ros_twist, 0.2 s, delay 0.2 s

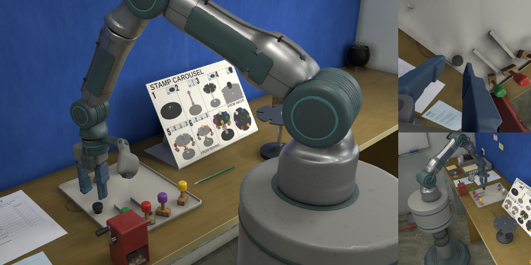R 552 255 72, -1 0 -100, -87 -49 1, 41. Base. Camera -465 636 755, 74 -52 -43, -58 -81 -1

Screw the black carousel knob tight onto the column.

twist: {linear: {x: 0.003, y: 0.002, z: -0.096}, angular: {x: -0.02, y: 0.00, z: 0.02}}
gripper: {position: 0.041}
cmd_vel: {linear: {x: 0.000, y: 0.000}, angular: {z: 0.00}}
